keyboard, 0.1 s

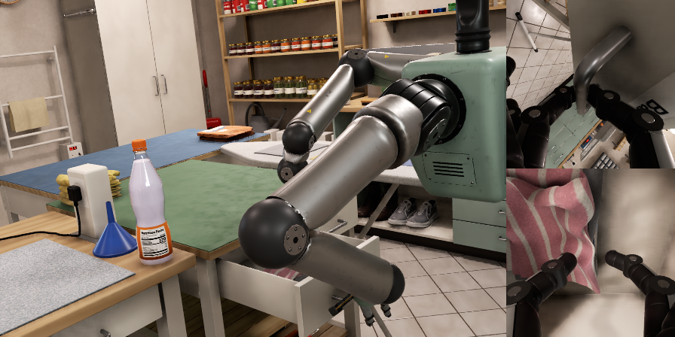R 56 556 1250, -3 100 -2, 75 0 -66, 27, tips 0 -23 145, 23 103 129, 0 22 147, -23 98 133. L 179 586 1145, -2 50 86, -48 -76 43, 0, tips 0 3 142, 23 -77 145, 0 -9 148, -23 -84 143. Base. Camera 1347, -2 24 97, 99 10 0

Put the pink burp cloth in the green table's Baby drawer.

R> d1 r15 w1
